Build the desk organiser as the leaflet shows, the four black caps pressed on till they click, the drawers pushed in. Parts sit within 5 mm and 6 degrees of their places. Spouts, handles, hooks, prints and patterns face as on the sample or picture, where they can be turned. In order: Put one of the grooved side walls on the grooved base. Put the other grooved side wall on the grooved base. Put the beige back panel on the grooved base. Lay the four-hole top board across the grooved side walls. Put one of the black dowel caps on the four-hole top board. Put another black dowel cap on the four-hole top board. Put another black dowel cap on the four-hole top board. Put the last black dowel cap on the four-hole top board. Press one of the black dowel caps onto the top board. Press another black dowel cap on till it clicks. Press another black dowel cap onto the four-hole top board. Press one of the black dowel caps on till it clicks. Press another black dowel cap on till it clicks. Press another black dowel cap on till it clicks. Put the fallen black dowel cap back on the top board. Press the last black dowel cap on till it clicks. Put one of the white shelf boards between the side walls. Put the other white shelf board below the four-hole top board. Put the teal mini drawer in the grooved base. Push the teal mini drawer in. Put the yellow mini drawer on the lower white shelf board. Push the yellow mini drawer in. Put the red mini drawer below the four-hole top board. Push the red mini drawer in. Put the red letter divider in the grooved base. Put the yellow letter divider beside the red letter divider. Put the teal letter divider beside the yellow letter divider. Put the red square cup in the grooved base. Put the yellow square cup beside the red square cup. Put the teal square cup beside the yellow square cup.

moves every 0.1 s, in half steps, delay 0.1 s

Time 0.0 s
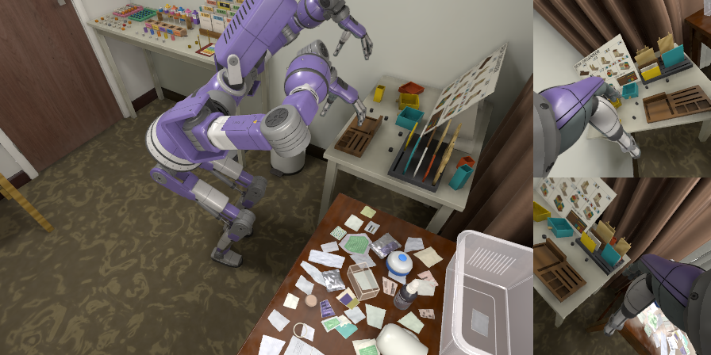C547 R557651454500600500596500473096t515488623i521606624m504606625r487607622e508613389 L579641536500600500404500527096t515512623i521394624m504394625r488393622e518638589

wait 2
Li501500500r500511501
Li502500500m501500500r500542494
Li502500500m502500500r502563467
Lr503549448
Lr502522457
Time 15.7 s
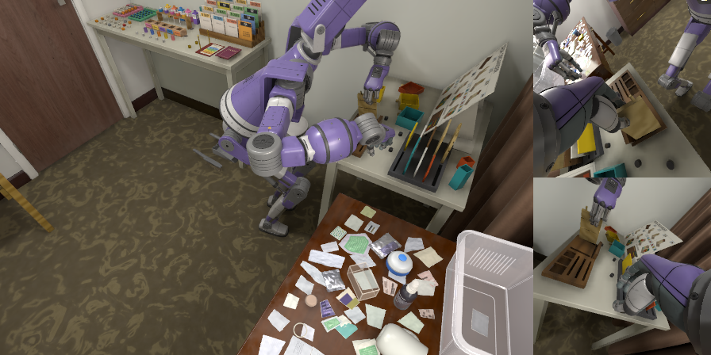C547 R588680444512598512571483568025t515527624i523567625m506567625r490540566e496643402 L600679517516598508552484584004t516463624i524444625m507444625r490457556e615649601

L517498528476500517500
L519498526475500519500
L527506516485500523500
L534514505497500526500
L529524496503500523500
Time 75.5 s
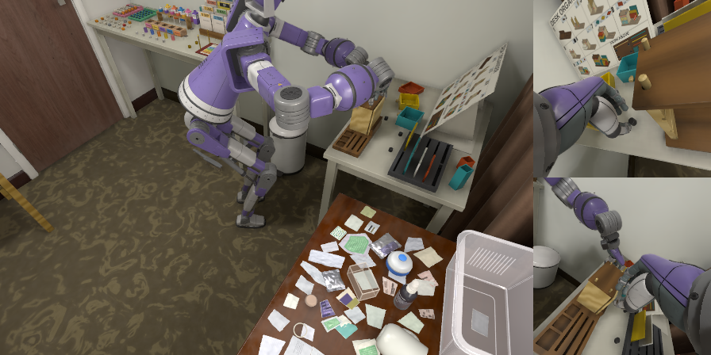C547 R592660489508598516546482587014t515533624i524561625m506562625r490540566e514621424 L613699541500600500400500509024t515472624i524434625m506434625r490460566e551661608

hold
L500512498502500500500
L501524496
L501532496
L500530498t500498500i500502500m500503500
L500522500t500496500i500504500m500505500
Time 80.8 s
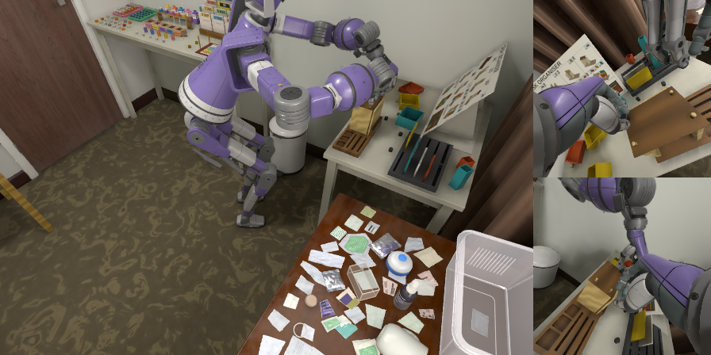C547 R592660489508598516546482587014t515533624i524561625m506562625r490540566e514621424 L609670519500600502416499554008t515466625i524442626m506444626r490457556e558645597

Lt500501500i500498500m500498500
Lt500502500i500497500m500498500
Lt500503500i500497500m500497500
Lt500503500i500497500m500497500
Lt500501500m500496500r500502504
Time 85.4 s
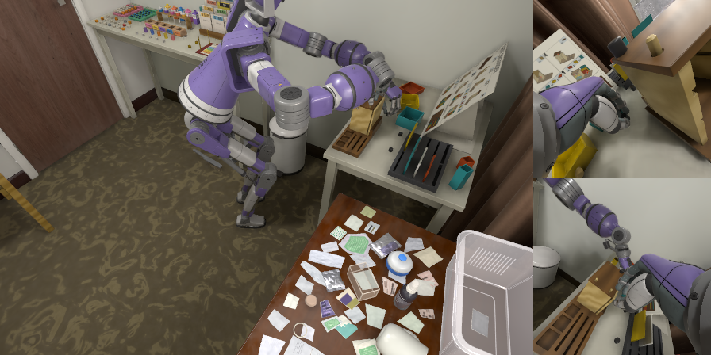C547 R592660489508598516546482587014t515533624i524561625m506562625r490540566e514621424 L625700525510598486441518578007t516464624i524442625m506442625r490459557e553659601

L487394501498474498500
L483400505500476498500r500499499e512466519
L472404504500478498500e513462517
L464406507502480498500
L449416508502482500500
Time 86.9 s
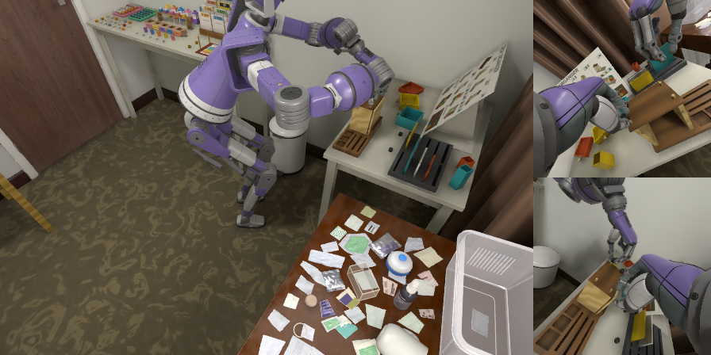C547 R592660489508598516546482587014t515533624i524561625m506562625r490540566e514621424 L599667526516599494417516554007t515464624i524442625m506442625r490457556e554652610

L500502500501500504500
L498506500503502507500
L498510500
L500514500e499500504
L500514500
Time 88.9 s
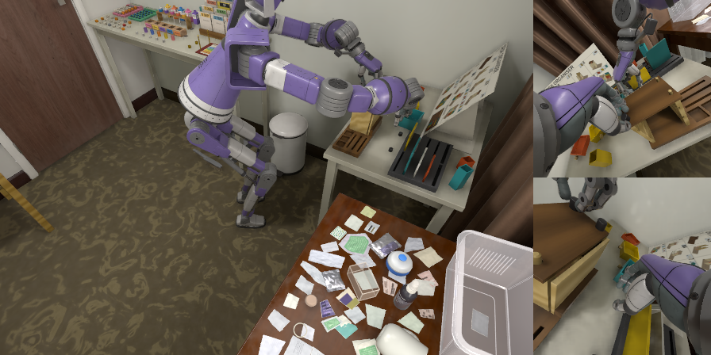C547 R627693497500600502551499586024t515528624i524566625m506567625r490540566e549632451 L599669526513599496417513554018t515469625i524437625m507436626r490458558e554651610

R518518500 L487472561503514486500r500501505
R502500498498500500500 L482496586503520484500r500501504
R500500500498500500500 L479520600503522484500
L480536604500524490500e426514619
L480540606499524496500e416504617
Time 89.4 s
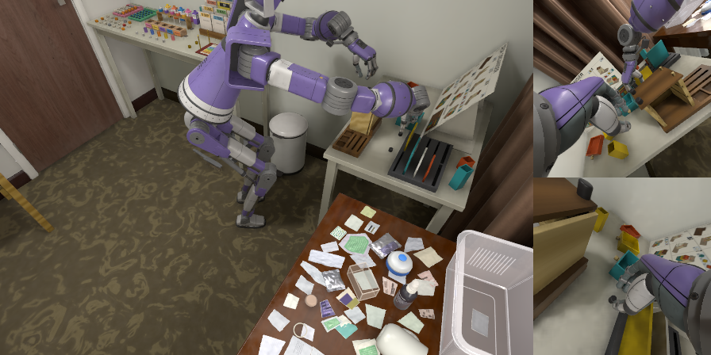C547 R633699497500600500551500586024t515528624i524566625m506567625r490540566e554636459 L596665543523597495427521565018t515469624i524437625m507436626r490460565e548652628

L482538605497524504500
L484538603496526509500
L486536605497526516500
L488534608496524520500
L484528607497518516500
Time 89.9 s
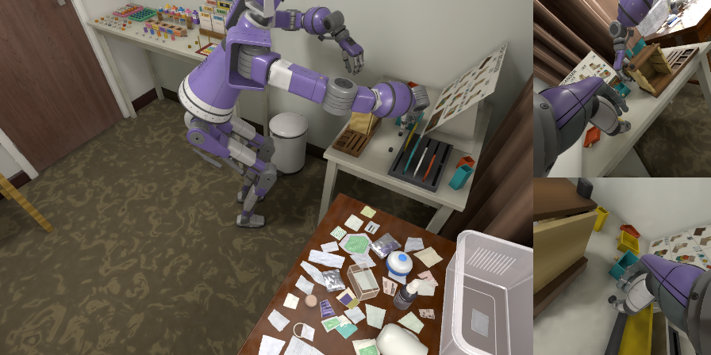C547 R633699497500600500551500586024t515528624i524566625m506567625r490540566e553636459 L591675570518598488442520579018t515470624i524437625m507436626r490460566e526650653

L481522598498510510500
L485512562
L495504523
hold
hold
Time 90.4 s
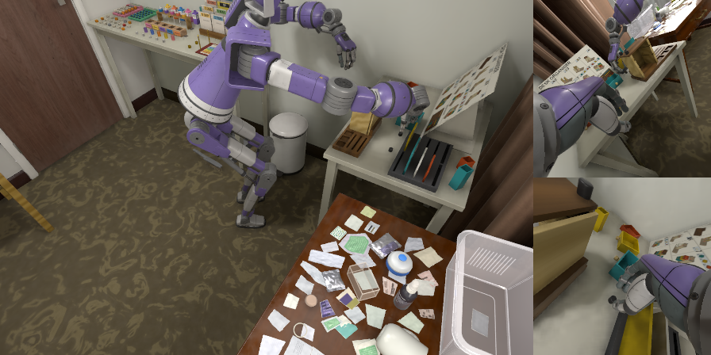C547 R633699498500600500551500586024t515528624i524566625m506567625r490540566e553636459 L587680589510598485448518583018t515470624i524437625m507436626r490460566e514645662

hold
hold
R500510500
R500522500
R500530502e504508509
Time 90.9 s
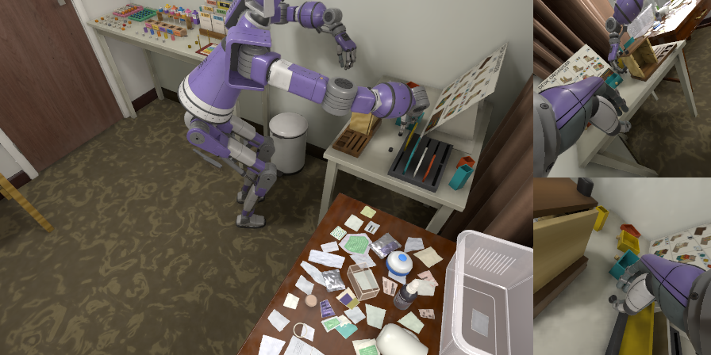C547 R633700497500600500551500586024t515528624i524566625m506567625r490540566e554636459 L587680589509598485448518584018t515470624i524437625m507436626r490460566e514645662

R500528502t500504500i500498500m500497500
R500522500500502500500t500506500i500495500m500495500
R498514498t500506500m500495500
R500508500t500505500i500495500m500495500
Rt500504500i500495500m500495500
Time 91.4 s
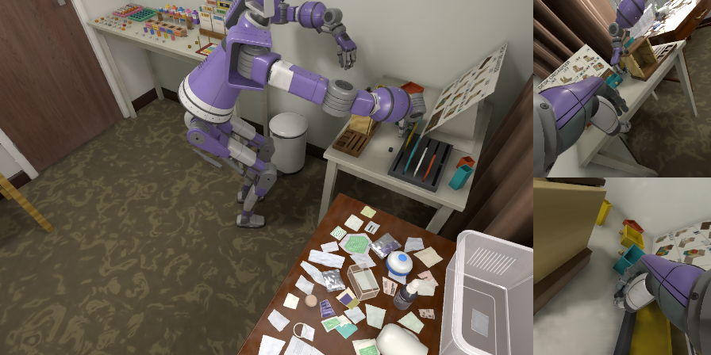C547 R633706498500600500552500586014t515533624i524562625m506562625r490540566e554639461 L587680589509598485448518584018t515470624i524437625m507436626r490460566e514645662

Rt500505500i500495500m500495500
Rt500502499i500499499m500499499
R500494498t501508497i499497499m500498498r500500499
R500484498t502514495i499495498m500495497r500500497
R500472500t502515495i499493498m500494497
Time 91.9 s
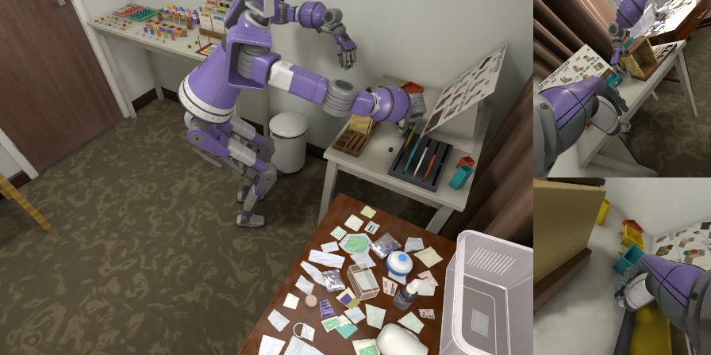C547 R633705497500600500552500586009t515536624i524560626m506559625r490540565e554639461 L588680589509598485448518584018t515470624i524437625m507436626r490460566e514645662

R500466500m500493497r500500497
R500478500t501512496i498492497r500500497
R500490502
Rr500500497
hold
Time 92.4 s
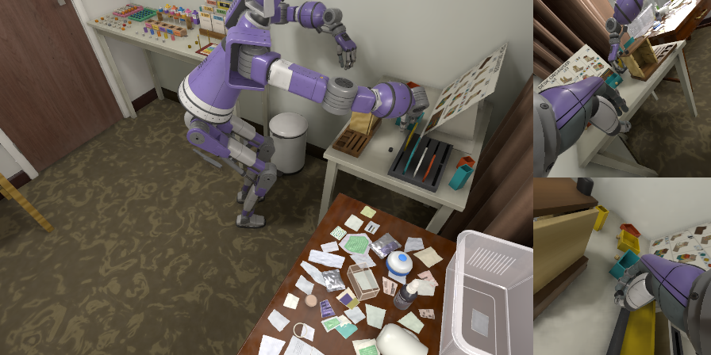C547 R633700498500600500552500586007t515537624i524559625m506558625r490540560e554636459 L587680589509598485448518584018t515470624i524437625m507436626r490460566e514645662

Rr500501497
hold
R498494500
R493460505r500501499
R486420507
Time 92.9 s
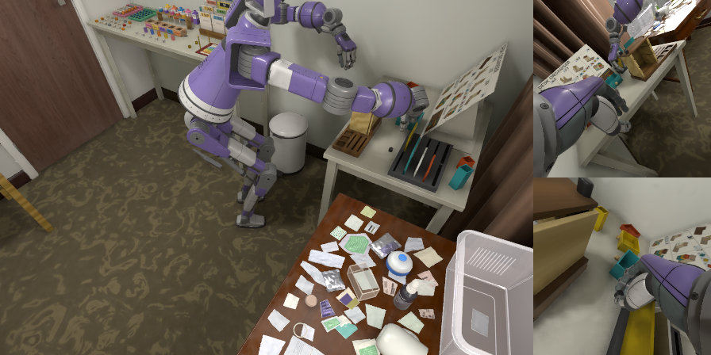C547 R633699498500600500552500586007t515537624i524559625m506558625r490541557e553636459 L588680589509598485448518584018t515470624i524437625m507436626r490460566e514645662

R471402510e480440459
R452410512500502502500r499501499
R438420514
R428426511
R420436512502500502500
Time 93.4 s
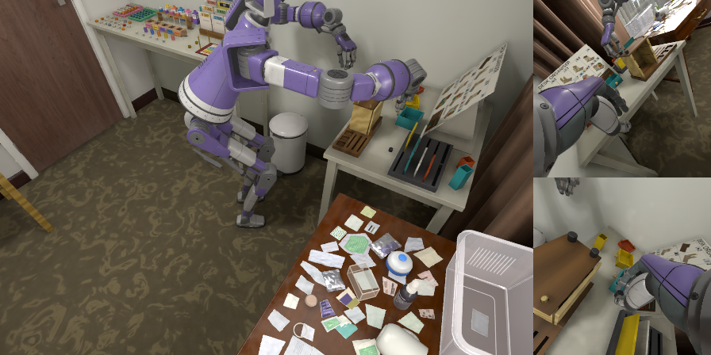C547 R623678501500600500553500585007t515537624i524559625m506558625r489543556e547622447 L587680589509598485448518584018t515470624i524437625m507436626r490460566e514645662

R414440513e449466450
R409450514502502502500e446468456
R406458511
R402472510
R406486509501500504500
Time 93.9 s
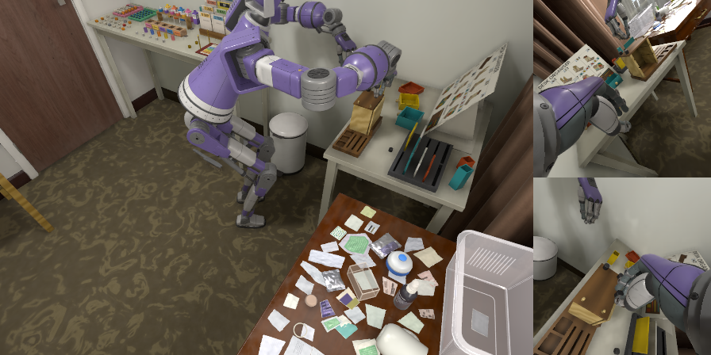C547 R598662504499600500554500584007t515537624i524559625m506558625r489543555e533615435 L587680589509598485448518584018t515470624i524437625m507436626r490460566e514645662

R431514506m499495498
R463534502
R486534499
R494518499
R498506500
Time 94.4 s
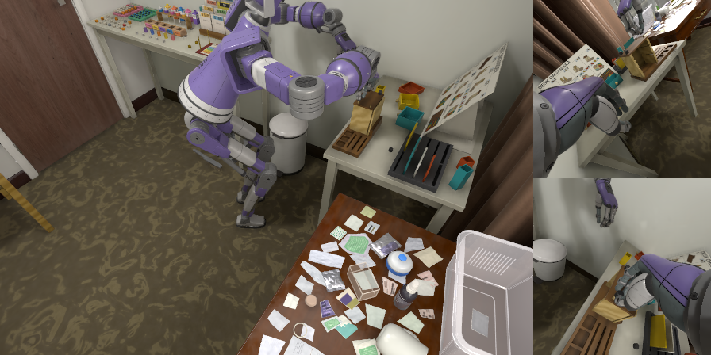C547 R585667505498600501554501584007t515537624i524559625m505558625r489543555e524617429 L588680589509598485448518584018t515470624i524437625m507436626r490460566e514645662

R500502500
hold
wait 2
R500500500502502498500
R500502502504502499500
R500508500
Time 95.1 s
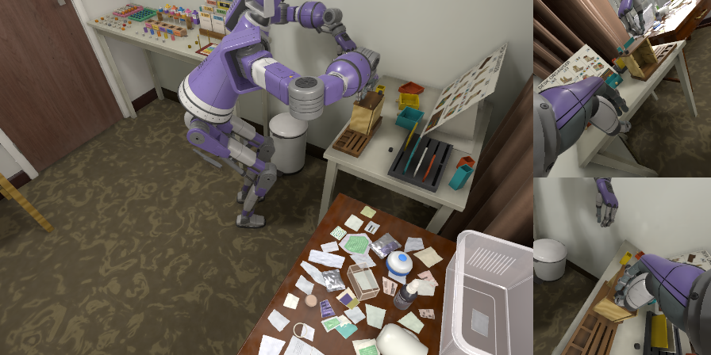C547 R585667505498600501554500584007t515537624i524559625m505558625r489543555e524617429 L587680589509598485448518584018t515470624i524437625m507436626r490460566e514645662

R500512500
R500514500
R500512500
R500508500
hold
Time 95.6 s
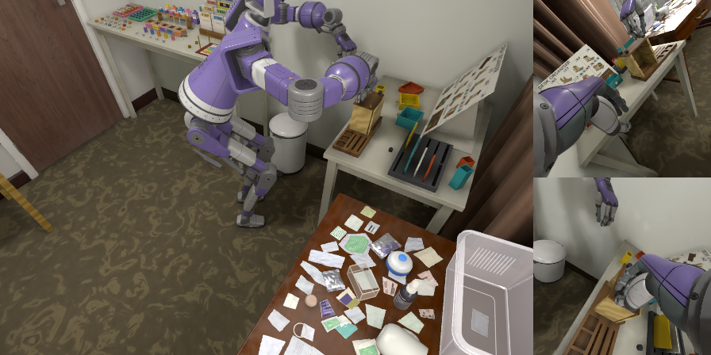C547 R585670505498600503555499584007t515537624i524559625m505558625r489543555e524619428 L587680589509598485448518584018t515470624i524437625m507436626r490460566e514645662

hold
hold
Rt501506498i499496498m500498499
Rt500499500i500499500m500499500
Ri500501500m500501500
Rt500499500i500502500m500502500
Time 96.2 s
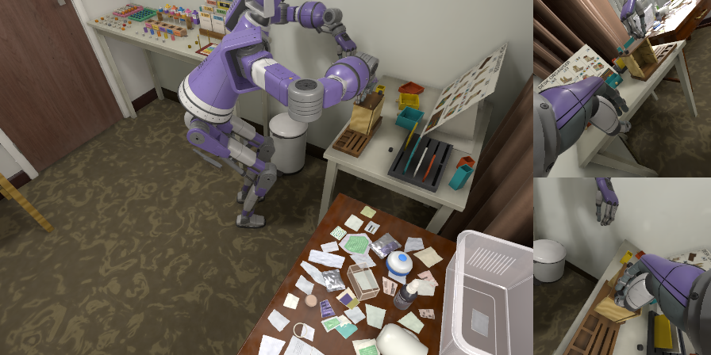C547 R585670505498600503555499584009t515535624i524560625m505558625r489543555e524619428 L587680589509598485448518584018t515470624i524437625m507436626r490460566e514645662

Rt500499500i500502500m500503500
Rt500498500i500503500m500503500
Rt500498500m500503500
Rt500497500i500501500r500499503
Rr500499505
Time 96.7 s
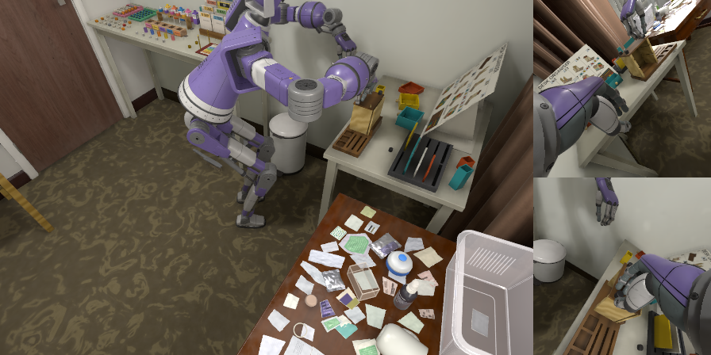C547 R585670505498600503555499584015t515533624i524563625m505562625r489543555e524619428 L587680589509598485448518584018t515470624i524437625m507436626r490460566e514645662

Rm501501500r500499506
R507482495t501496500i500503500m501504500r501499506
R519450488r501499505e503480505
R540450474500498498500e509478508
R565484452500494498500t500499500m500501501r500499502
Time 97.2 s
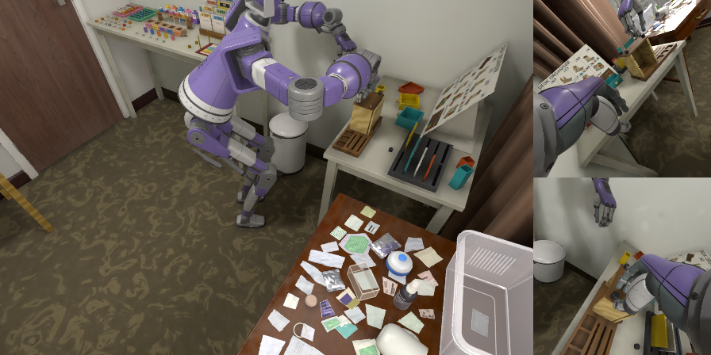C547 R587665504498600503555499584023t515528624i524566625m506566625r490541564e524617429 L587680589509598485448518584018t515470624i524437625m507436626r490460566e514645662

R580522439498492500500
R585542438498490500500r500500501
R577556443498488498500
R569568445498488498500
R556580446496490497500
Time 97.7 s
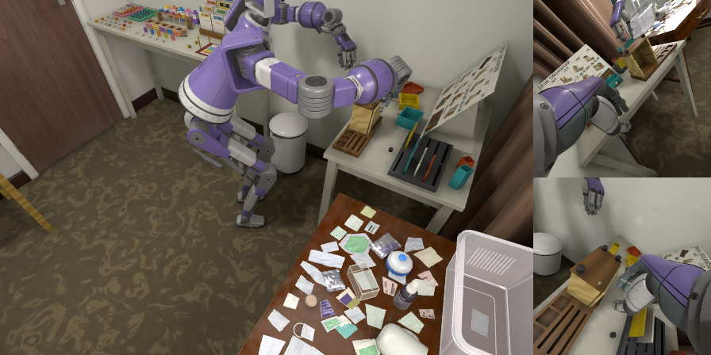C547 R606670490499600502548499588024t515527624i524566625m506567626r490540566e532620433 L588680589509598485448518584018t515470624i524437625m507436626r490460566e514645662

R542590447496490497500e532534525
R529598449496492497500
R520598453498494498500
R511578466498494498500
R506540483
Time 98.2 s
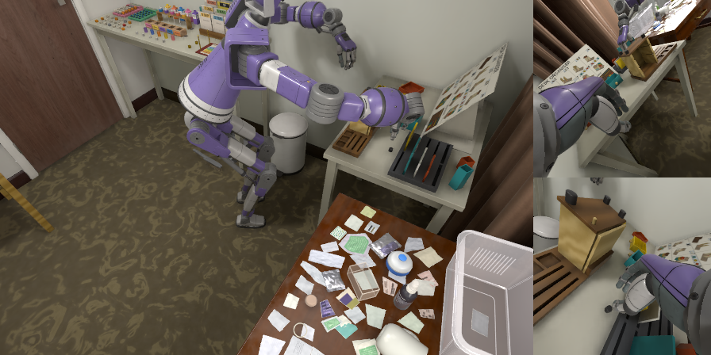C547 R616694476499600501540499592024t515527624i524566625m506567626r490540566e539630440 L587680589509598485448518584018t515470624i524437625m507436626r490460566e514645662

hold
hold
hold
hold
R498512500500502502500
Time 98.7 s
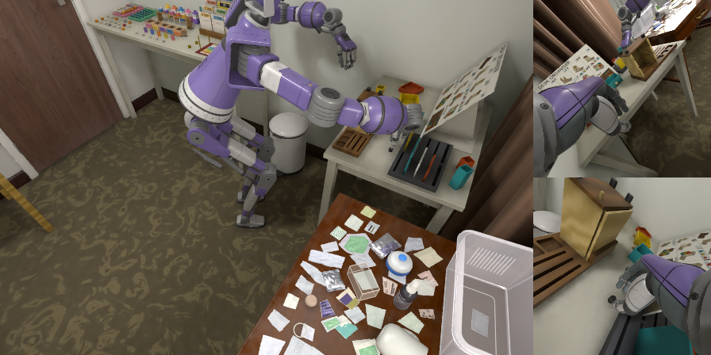C547 R617699474500600500538500592024t515527624i524566625m506567626r490540566e540633441 L587680589509598485448518584018t515470624i524437625m507436626r490460566e514645662

R498524500
R498530502
R500528502t500502500i500497500m500496500
R500522500t500505500i500495500m500494500
R500514500i500495500m500494500
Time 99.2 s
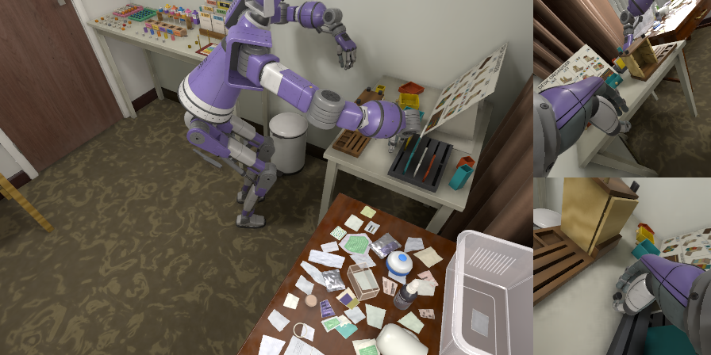C547 R616704474499600500539500592023t515528624i524566625m506566626r490540566e541636442 L587680589509598485448518584018t515470624i524437625m507436626r490460566e514645662

Rt500504500i500495500m500494500
Rt500504500i500495500m500494500
R500500500t500504500i500495500m500494499
Rt500499500i500494500m500499499
R500494500t500502500i499499500m500498499
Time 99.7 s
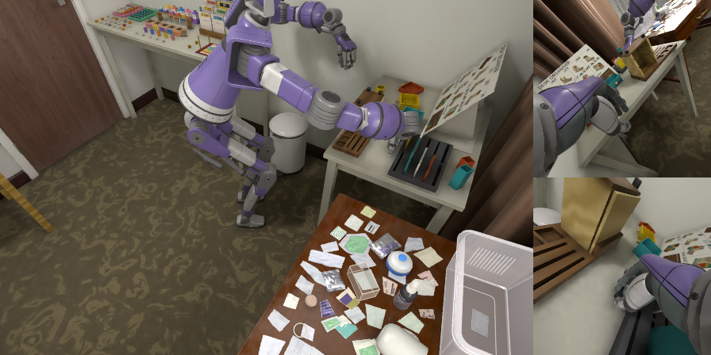C547 R616706474500600500539500592010t515533625i524558626m506557626r490540566e541637442 L587680589509598485448518584018t515470624i524437625m507436626r490460566e514645662

R500484500t500509497i499498498m500496498r500500499
R500474498t501514496i499497498m499494498r500500497e499480494
R500468500t501511497m499495498
R500476500i499495499m500494498r500500497
R500490500r500500497
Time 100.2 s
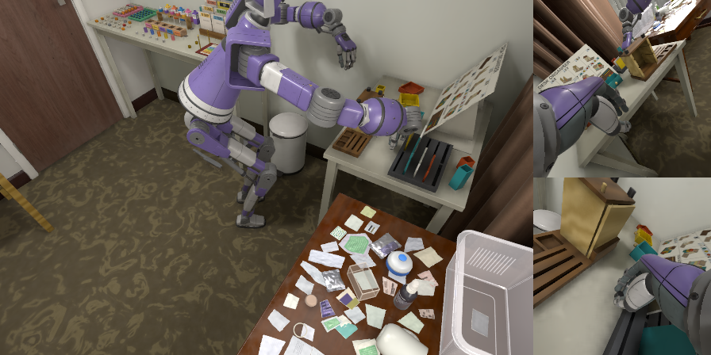C547 R617701474500600500539500592008t516534624i524558625m506557626r490540564e540634441 L587680589509598485448518584018t515470624i524437625m507436626r490460566e514646662

Rr500500497
Rt500510497r500500497
hold
Rr500501497
R498494502
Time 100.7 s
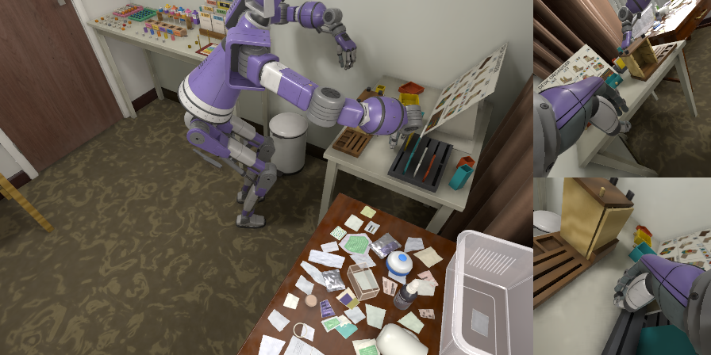C547 R617700474500600500539500592008t516534624i524557626m507556626r490540559e540633441 L587680589509598485448518584018t515470624i524437625m507436626r490460566e514645662

R489464512500504502500
R477430522500510502500r500501498
R468414526502512502500 L498500500
R465416529502510502500t500512496i498494498m499493497r500501499
R464418535502510502500t501514495i498493497e472456478
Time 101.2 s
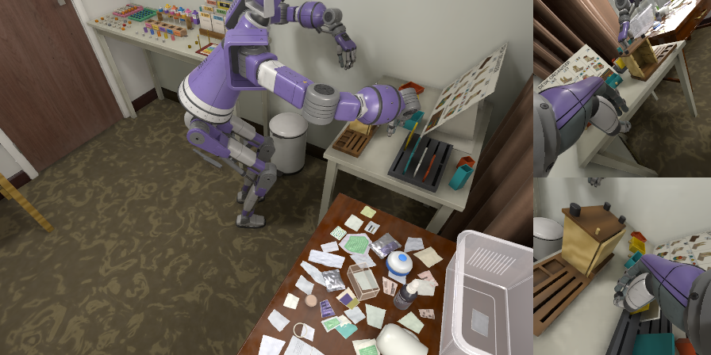C547 R612688478499600500544501590008t516534624i524557626m507556626r490542556e535627436 L587680589509598485448518584018t515470624i524437625m507436626r490460566e514646662

R461420539502508502500m499492496
R458422542500508500500
R457428548498508500500
R457438558498506498500m500493497
R456456562498506498500
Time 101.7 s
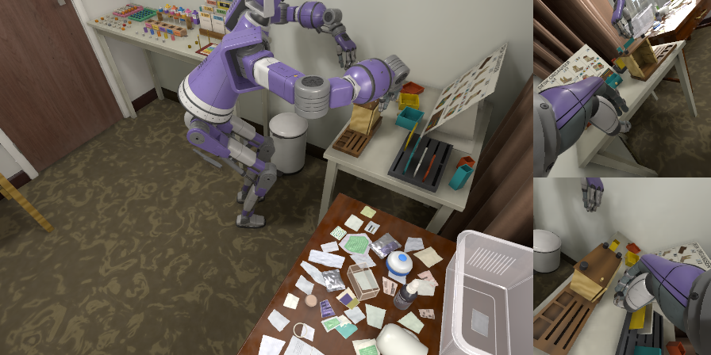C547 R601666490499600500552501585007t516534624i524557625m506556626r490543556e528618431 L587680589509598485448518584018t515470624i524437625m507436626r490460566e514645662

R468494546500504498500
R484524527
R496528511t500512496i499494498m499494497
R499514506500500500500t500510497i499495498m499495497r499501500
R498506502
